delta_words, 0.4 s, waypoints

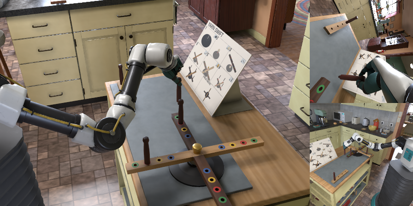R 66 642 1120, 53 84 12, -21 0 98, 2, tips 15 35 124, 16 60 125, 7 45 63, -10 43 56, -22 42 51. Base. Camera 841, -2 55 84, 100 3 0

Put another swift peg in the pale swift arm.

R right 113 near 112 cw 24 close 2t502515495i502486495m500500500r500500500l500500500 B500500500
